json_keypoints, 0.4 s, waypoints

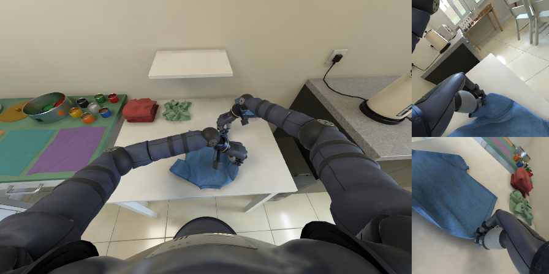R 612 -146 36, -2 -12 -99, 9 99 -13, 0, tips 14 39 126, 22 50 126, 5 51 125, -12 47 122, -28 49 109. L 399 -168 73, -1 -13 -99, 6 99 -13, 0, tips 15 -42 125, 22 -53 126, 2 -50 125, -13 -47 122, -28 -49 109. Base. Camera 124 -6 651, 60 -4 -80, -7 -100 0
{"right": {"points": [614.0, -131.1, 155.2, 611.0, -156.0, 37.4, 612.9, -136.2, 34.9], "thumb": [13.8, 39.1, 125.6], "index": [21.6, 49.9, 125.6], "middle": [4.6, 50.8, 125.5], "ring": [-12.4, 47.2, 121.7], "little": [-28.0, 49.3, 109.4]}, "left": {"points": [399.9, -153.0, 191.7, 399.2, -158.2, 71.4, 398.0, -178.0, 73.9], "thumb": [14.6, -41.7, 124.5], "index": [22.4, -52.6, 126.4], "middle": [1.6, -49.6, 125.3], "ring": [-12.5, -46.9, 121.8], "little": [-27.9, -49.2, 109.3]}, "base": [0.0, 0.0, 0.000]}

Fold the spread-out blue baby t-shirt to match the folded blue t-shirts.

{"right": {"points": [615.9, -106.2, 159.1, 611.7, -144.3, 44.9, 613.6, -125.0, 40.2], "thumb": [19.9, 81.2, 103.1], "index": [18.2, 28.1, 114.8], "middle": [5.0, 40.1, 119.6], "ring": [-12.4, 47.1, 121.7], "little": [-27.9, 49.9, 109.4]}, "left": {"points": [403.1, -93.5, 207.2, 401.9, -114.3, 88.6, 400.7, -133.6, 93.7], "thumb": [20.6, -78.7, 103.2], "index": [18.4, -28.0, 114.2], "middle": [4.6, -38.9, 119.0], "little": [-27.8, -49.2, 109.3]}, "base": [0.0, 0.0, -0.001]}
